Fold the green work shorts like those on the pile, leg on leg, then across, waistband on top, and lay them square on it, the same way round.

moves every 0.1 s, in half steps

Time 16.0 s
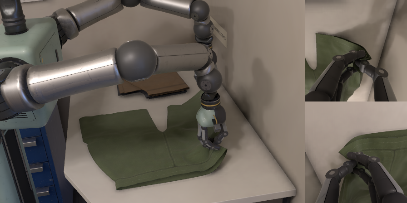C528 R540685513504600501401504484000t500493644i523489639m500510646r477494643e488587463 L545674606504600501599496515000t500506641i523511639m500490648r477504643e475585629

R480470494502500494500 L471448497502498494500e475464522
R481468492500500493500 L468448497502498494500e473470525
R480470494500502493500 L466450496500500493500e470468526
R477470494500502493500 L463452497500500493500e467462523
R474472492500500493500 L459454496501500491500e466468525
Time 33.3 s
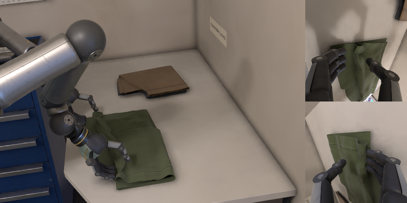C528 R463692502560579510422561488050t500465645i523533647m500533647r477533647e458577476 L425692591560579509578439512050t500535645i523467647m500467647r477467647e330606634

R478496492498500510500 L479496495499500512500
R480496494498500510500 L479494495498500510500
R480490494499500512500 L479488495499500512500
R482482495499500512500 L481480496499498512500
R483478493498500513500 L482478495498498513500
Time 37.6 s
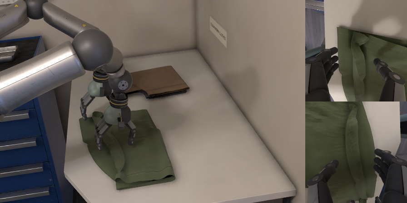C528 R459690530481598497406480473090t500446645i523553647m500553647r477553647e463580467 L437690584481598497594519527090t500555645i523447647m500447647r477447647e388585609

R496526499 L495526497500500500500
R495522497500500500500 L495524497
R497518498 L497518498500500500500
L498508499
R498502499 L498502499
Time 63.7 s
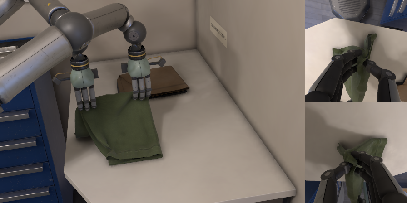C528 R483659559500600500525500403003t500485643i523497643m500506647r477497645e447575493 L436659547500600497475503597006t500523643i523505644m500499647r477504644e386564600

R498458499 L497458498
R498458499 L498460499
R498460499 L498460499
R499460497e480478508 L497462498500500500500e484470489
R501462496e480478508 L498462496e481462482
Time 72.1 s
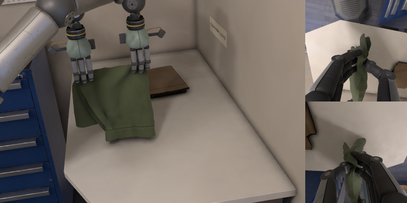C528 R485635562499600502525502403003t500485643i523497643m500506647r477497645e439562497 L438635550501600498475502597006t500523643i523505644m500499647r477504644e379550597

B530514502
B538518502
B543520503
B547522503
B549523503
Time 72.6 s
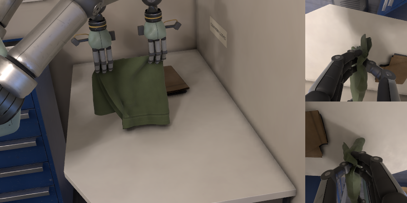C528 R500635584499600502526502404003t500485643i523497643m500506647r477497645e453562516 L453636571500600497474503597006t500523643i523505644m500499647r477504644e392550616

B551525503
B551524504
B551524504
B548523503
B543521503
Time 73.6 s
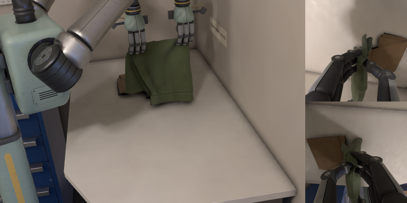C528 R526635623499600501528502404003t500485643i523497643m500506647r477497645e481561556 L479636609500600497472503596006t500523643i523505644m500499647r477504644e419549655

hold
hold
hold
hold
hold
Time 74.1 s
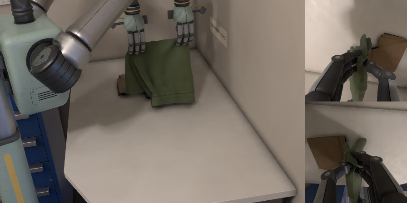C528 R526635622499600502528502404003t500485643i523497643m500506647r477497645e481561556 L479636609501600497472503596006t500523643i523505644m500499647r477504644e419550655

hold
hold
hold
L498498496
hold
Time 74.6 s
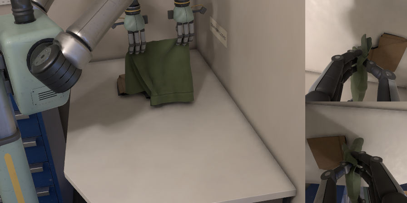C528 R526635622499600502528502404003t500485643i523497643m500506647r477497645e482561556 L479636609501600497472503596006t500523643i523505644m500499647r477504644e419550655

hold
hold
L497498498
hold
hold
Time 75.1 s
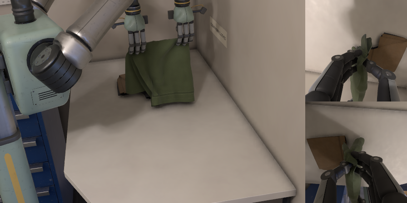C528 R526635622499600501528502404003t500485643i523497643m500506647r477497645e482561556 L479636609500600497472503596006t500523643i523505644m500499647r477504644e419550655

hold
hold
hold
hold
hold
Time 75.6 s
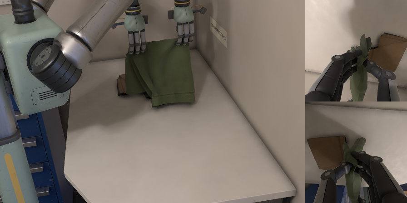C528 R526635622499600501528502404003t500485643i523497643m500506647r477497645e482561556 L479636609500600497472503596006t500523643i523505644m500499647r477504644e419550655

hold
hold
hold
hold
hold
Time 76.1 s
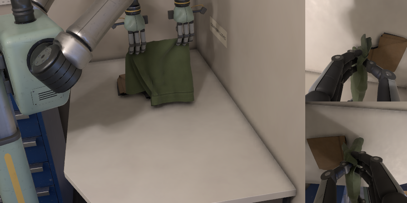C528 R526635622499600501528502404003t500485643i523497643m500506647r477497645e482561556 L479636609500600497472503596006t500523643i523505644m500499647r477504644e419550655

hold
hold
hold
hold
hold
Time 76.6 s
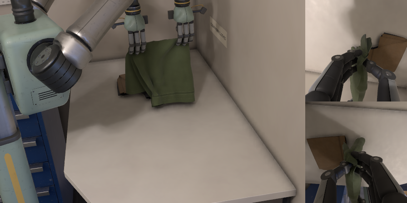C528 R526635622499600501528502404003t500485643i523497643m500506647r477497645e482561556 L479636609500600497472503596006t500523643i523505644m500499647r477504644e419550655

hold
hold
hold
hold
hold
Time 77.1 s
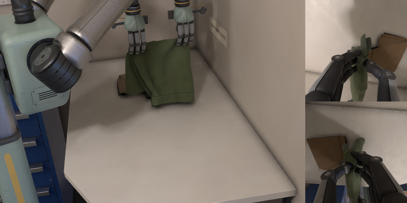C528 R526635622499600501528502404003t500485643i523497643m500506647r477497645e482561556 L479636609500600497472503596006t500523643i523505644m500499647r477504644e419550655

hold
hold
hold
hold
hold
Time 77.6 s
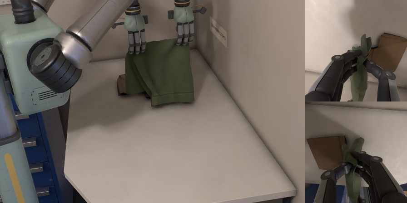C528 R526635622499600501528502404003t500485643i523497643m500506647r477497645e482561556 L479636609500600497472503596006t500523643i523505644m500499647r477504644e419550655

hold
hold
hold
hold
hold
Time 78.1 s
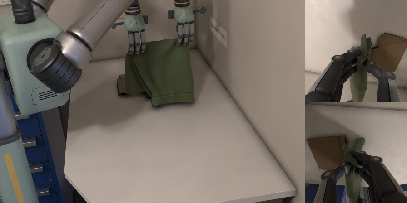C528 R526635622499600501528502404003t500485643i523497643m500506647r477497645e482561556 L479636609500600497472503596006t500523643i523505644m500499647r477504644e419550655

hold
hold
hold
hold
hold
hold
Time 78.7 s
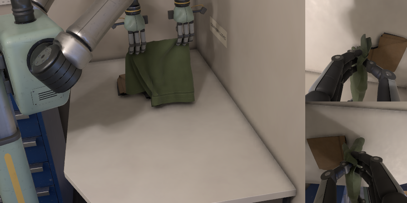C528 R526635622499600501528502404003t500485643i523497643m500506647r477497645e482561556 L479636609500600497472503596006t500523643i523505644m500499647r477504644e419550655

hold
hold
R499498494
R500498493 L499498494 B500500502
R502498490500502500500 L501498491500502500500 B500500504
R503498485 L502498490 B500500506
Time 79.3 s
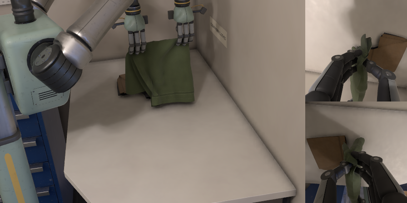C528 R526635622499600501529502404003t500485643i523497643m500506647r477497645e482561556 L479636609500600497472503596006t500523643i523505644m500499647r477504644e419550655

R505498482500504500500 L504498488500502500500 B500500507
R508498478 L505498486500504500500 B500500509
R510498475500504500500 L509498484500504500500 B500500511
R511496474501506498500 L508496481500504500500 B500500513
R513498470501506498500 L509498480500506500500 B500500514
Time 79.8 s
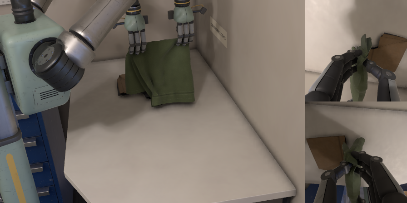C528 R526635623499600501529502404003t500485643i523497643m500506647r477497645e485559555 L479636609500600497472503596006t500523643i523505644m500499647r477504644e417550653

R513498467500506500500 L510498478501506498500 B500500515
R515498464500508500500 L512498476501506498500 B500500517
R516498463500508500500 L513498475500508500500 B500500518
R517498461500508500500 L514498473500508500500 B500500519
R521498459500508500500 L515498471500506500500 B499500520
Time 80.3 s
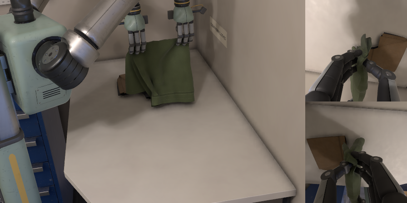C528 R526636622500600501528501404003t500485643i523497643m500506647r477497645e490557553 L479636609501600497472503596006t500523643i523505644m500499647r477504644e415549650

R521496456500508500500 L515498471500508500500 B499500522
R519496455500508500500 L515498471500508500500 B500500522
R519496455500510500500 L516496470500508500500 B500499522
R522498454500510500500 L517498468500510500500 B500499523
R523498453500510500500 L517498468501510498500e519496469 B500500524
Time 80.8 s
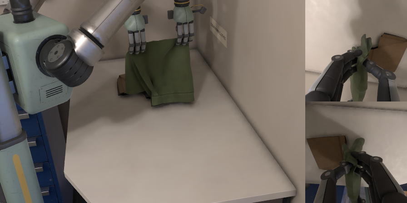C528 R526636622499600501529501404003t500485643i523497643m500506647r477497645e496555551 L479636609500600497472503596006t500523643i523505644m500499647r477504644e413550646

R523498453500510500500 L517498468501508498500e519496469 B500500524
R522496454500510500500 L516498470500508500500 B500500524
R522496454500510500500 L516498470500510500500 B500500524
R522498454500508500500 L516498470500508500500 B500500524
R522498454500508500500 L516498470500508500500 B500500524
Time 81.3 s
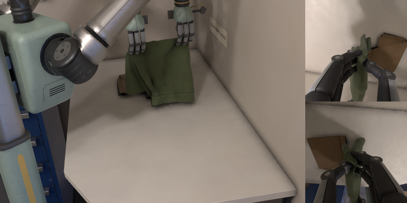C528 R525636623499600502529502404003t500485643i523497643m500506647r477497645e502554550 L479636609500600497472503596006t500523643i523505644m500499647r477504644e409549640

R521496456500510500500 L516498470500508500500 B500500523
R520496458500510500500 L515498471500508500500 B500500522
R520496458501508498500 L514498473501508498500 B499500521
R518498459501508498500 L514496473501508498500 B499500521
R516496463500508500500 L511496474498508499500 B500500520
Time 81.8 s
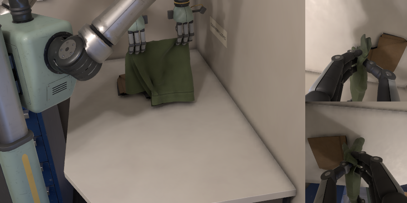C528 R525636623499600502530502404003t500485643i523497643m500506647r477497645e506554549 L479636609500600498471502596006t500523643i523505644m500499647r477504644e407549635

R515496464498508499500 L512498476498508499500 B500500519
R514498469498508499500 L511498481500506500500 B500500517
R515498471500506500500 L509498480500506500500 B500500516
R513496470500506500500 L509496480500506500500 B500500515
R511496474500506500500 L507498483500504500500 B500500513
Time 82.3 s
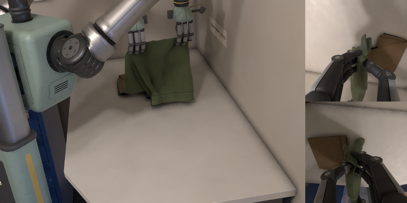C528 R525636624499600502530502405003t500485643i523497643m500506647r477497645e509554550 L478636610500600497472503596006t500523643i523505644m500499647r477504644e405550631

R508496478500504500500 L505498486501502498500 B500500511
R507496483500504500500 L502498487501504498500 B500500510
R506496485 L502496490 B500499508
R505496486500504500500 L501496491500502500500 B500500506
R502498490 L500498493 B500500505
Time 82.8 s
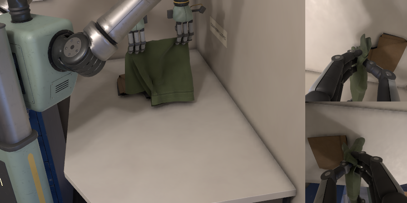C528 R525635624499600502530502404003t500485643i523497643m500506647r477497645e511555550 L478636610501600497471503596006t500523643i523505644m500499647r477504644e404550629

R499498494
L496498499500500500500
hold
hold
hold
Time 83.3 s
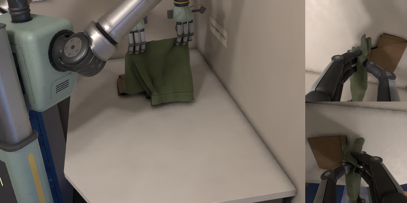C528 R525636624499600501530502404003t500485643i523497643m500506647r477497645e511555550 L478636610500600497471503596006t500523643i523505644m500499647r477504644e404550629

hold
L496498499
hold
hold
hold
hold
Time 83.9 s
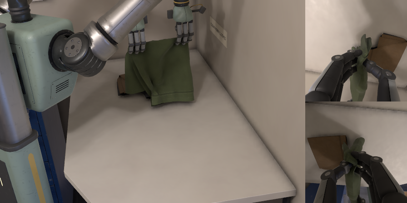C528 R525636624499600501530502405003t500485643i523497643m500506647r477497645e511555550 L478636610500600497471503596006t500523643i523505644m500499647r477504644e404550629

hold
hold
hold
hold
hold
R497504501498500499500 L496504502498500499500
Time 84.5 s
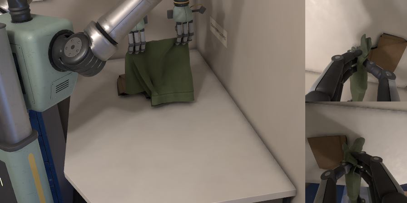C528 R525636624499600501530502405003t500485643i523497643m500506647r477497645e511555550 L478636610500600497471503596006t500523643i523505644m500499647r477504644e404550629

R497512505496500499500e490498522 L497510505
R499516509494502498500e484496530 L496516509496500499500
R498516510494502498500e484498533 L495518511494502498500
R498520510492502497500 L495520511494502498500
R498522510492502497500 L494522513496500499500
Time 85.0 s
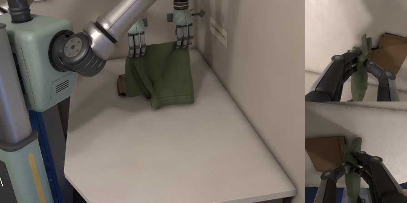C528 R525641626500600496529496404003t500485643i523497643m500506647r477497645e508554557 L478640612501600493472507596006t500523643i523505644m500499647r477504644e403554634

R499524512492502497500 L494524515496500499500
R498526513491502499500 L494524515494502498500
R495526518491502499500 L492526519494502498500
R492526522492502497500 L491528520494500498500
R491526523494500498500 L490526522494500498500
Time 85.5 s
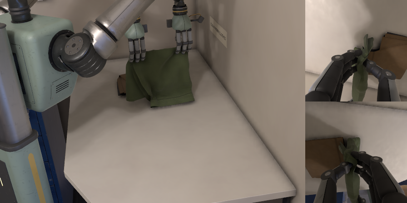C528 R524648630502599487527487405003t500485643i523496643m500506647r477497645e505558568 L478648617502599488473512596006t500523643i523505644m500499647r477504644e402559641

R491524523496500499500 L488526524496500499500
R492524526497500498500 L488526528496500499500
R490524529497500498500 L487524530496500499500
R487520533 L486522531
R486516534 L486518534
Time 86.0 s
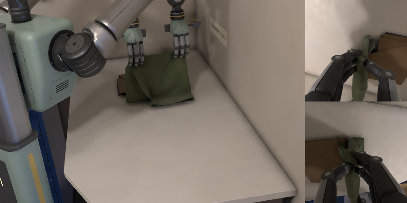C528 R522655638503599483527483405003t500485643i523496643m500506647r477497645e500564579 L475655625503599484474516595006t500523643i523505644m500499647r477504644e400563648

R488514535504502501500 L486516534503500499500
R489512534 L485514536504500501500
R489510534504500501500 L485512536504498501500
R488510535506500499500 L487510537504498501500
R488510535506500499500 L487510537504500501500
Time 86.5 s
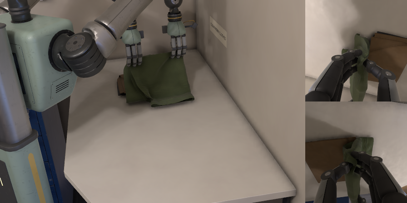C528 R520659648502599487527487405003t500485643i523496643m500506647r477497645e496569586 L473659635503599487473514595006t500523643i523505644m500499647r477504644e397565651

R489510534504500501500 L486510534506500502500e497498501
R490508532506500502500 L486510534506500502500e498496499
R490508529507500500500 L487508533506500502500
R491508528507500500500 L488508531507500500500
R491508528507500500500 L488508528507500500500
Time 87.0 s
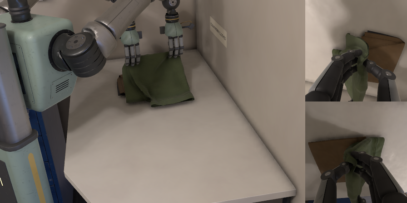C528 R517663657501600492527492404003t500485643i523496643m500506647r477497645e493574592 L470662644501600492473508596006t500523643i523505644m500499647r477504644e396564652

R490508525507502500500 L487508525506500502500
R491506523 L488508524506498502500
R494506520504500501500 L492508522506498499500
R493506517506500502500 L491506520506500499500
R494504515 L491506516
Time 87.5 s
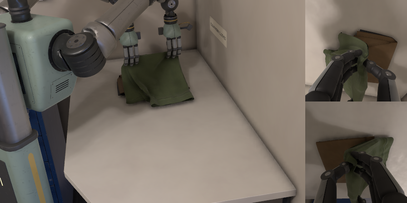C528 R515665664500600496527496404003t500485643i523496643m500506647r477497645e491577594 L468665651501600496473504596006t500523643i523505644m500499647r477504644e395565653

R495502511503500499500 L494504513504500501500
R497500505503500499500 L494500508
hold
hold
hold
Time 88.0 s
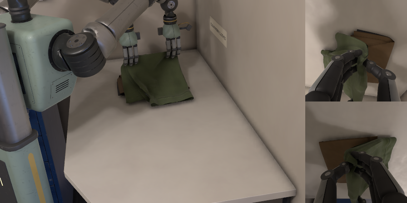C528 R514666666500600498527498404003t500485643i523496643m500506647r477497645e490578595 L467666653501600498473502596006t500523643i523505644m500499647r477504644e395565653

hold
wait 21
R499500502503500499500 L497502505
R497504508 L496504509
R495506511503502499500 L494506513
R495506514506502499500 L491506516502500501500
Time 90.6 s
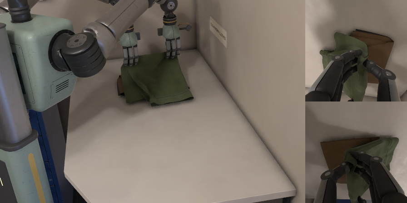C528 R514667668501600499527499404003t500485643i523496643m500506647r477497645e490580596 L467667654501600498473502596006t500523643i523505644m500499647r477504644e395566653

R496506517507500500500 L492508519
R496508517507500500500 L495508518503500499500
R495510518508500498500 L492510522
R495510521508500498500e496528512 L490512525503498499500
R494510523508500498500e490534518 L490512525504498501500
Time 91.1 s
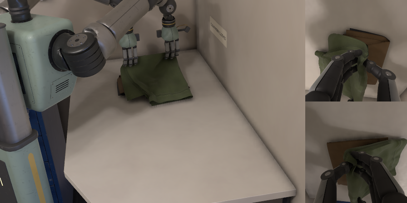C528 R513670674501600506527505404003t500485643i523496643m500506647r477497645e490583597 L466670660500600500473500596006t500523643i523505644m500499647r477504644e395568655

R493512524508500498500 L492512526
R493514524508502498500 L491514528
R493514524510502500500 L491514528503500499500
R492514526510500500500 L489514526504500501500
R493512524510500500500 L491514528
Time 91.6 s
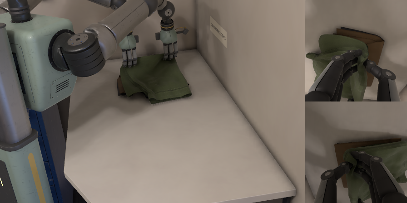C528 R511675681501599513527512405003t500485643i523496643m500506647r477497645e489588599 L464674668500600502473498596006t500523643i523505644m500499647r477504644e395570656

R492514526508500498500 L491516528e501526513
R493514527508500498500 L489516526503500499500e500528514
R492514526508500498500 L488516528504498501500
R491514523508502498500 L488516528
R491514523508502498500 L490514525503500499500e500522510
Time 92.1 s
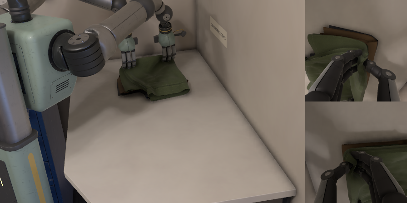C528 R509679689502598520527519406003t500485643i523496643m500506647r477497645e486594602 L462679676499600504473496596006t500523643i523505644m500499647r477504644e394575659

R492514522506500499500 L490514525504500501500e498528513
R492514522506500499500 L488514524
R492512522508500498500 L488516524
R492512519 L491514520503500499500
R494510515506502499500 L492510519e500520507
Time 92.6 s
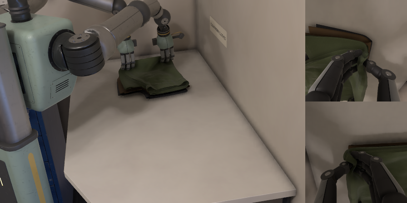C528 R507683696503597525528523407003t500485643i523496643m500506647r477497645e481600605 L460683682499600506473494596006t500523643i523505644m500499647r477504644e393580662

R494510513506502499500 L490510518e502526508
R496508512506500499500 L491510516502498501500e503526507
R496506509506500499500 L494508513
R495504507 L494506508503500499500
R497502501 L494502505
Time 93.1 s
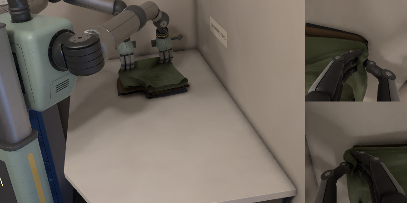C528 R506686701503596529528527408003t500485643i523497643m500506647r477497645e477604607 L459686686499600507473493596006t500523643i523505644m500499647r477504644e393584663

hold
hold
hold
R501500491 L498500496
R501502488 L496502495
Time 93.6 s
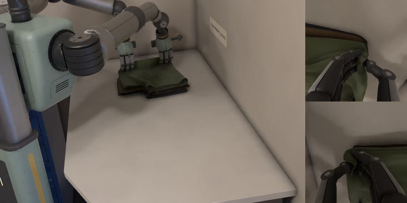C528 R506687701503596529528527408003t500485643i523496643m500506647r477497645e477604607 L459687686499600508473493596006t500523643i523505644m500499647r477504644e392584664

R499502487 L495504494499500502500
R500502486498500499500 L494504491
R500504486 L494506491
R500504486498502499500 L494506491498498499500
R502504487 L495506494
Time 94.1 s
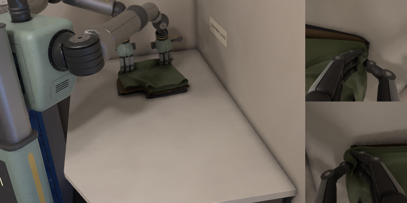C528 R506688699504596528528526408003t500485643i523496643m500506647r477497645e479603606 L459688685500600506473494596006t500523643i523505644m500499647r477504644e392585664

R502502487 L495504494
R502502490
hold
hold
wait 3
R500498493t500515493i500500499m500491496r500496498 Lt500485495i500502499m500509495r500503498
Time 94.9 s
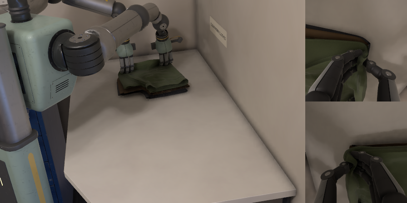C528 R506689698504596528528526407003t500485643i523496643m500506647r477497645e481603605 L459689684500600506473494596006t500523643i523505644m500499647r477504644e392585664

R500496493t500500499i500517504m500507500r500514502 L494500498t500497499i500484503m500490500r500485502
R501494496t500482501i500532504m500523500r500529502 Lt500511502i500467504m500476501r500471503
Rt500475502i500535503m500528500r500532502 L496498499t500517502i500465502m500471500r500467502
R496498495t500473502i500525501m500526500r500525501 Lt500520502i500474501m500476500
R499496494t500485501i500516500r500519500 Lt500511500i500482499m500478498r500479499
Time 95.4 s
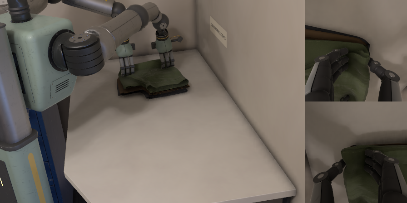C528 R506688699504596528527526407053t500463645i523532647m500534647r477529647e480603606 L458689685499600506473494596049t500538645i523469647m500471647r477471647e392585664

R499494494t500494500m500507500r500514499 L498498499t500505500m500482498r500484499
R496496495m500503500r500512499 L497496501t500501500m500486499r500486499
R496496495 Lm500491499
Rr500506500 Lm500499501
R498496496r500504500 L500498500m500505501r500498500
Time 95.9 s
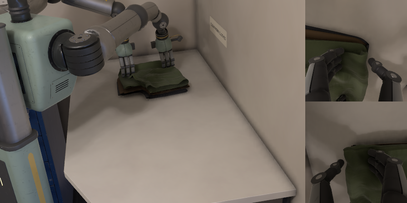C528 R506687699504596528527526407060t500460645i523538647m500538647r477541646e480603606 L458688685499600506473494596066t500540645i523462647m500456646r477456646e391585665

R498494496r500502500 L500496500m500506501r500500501
R497486493r500501500 L498488499r500501501
R498478492r500499500 L497478498r500502501
R498474492 L498474496r500504500
R498474492r500497500 L499474497t500498500i500501500r500501500
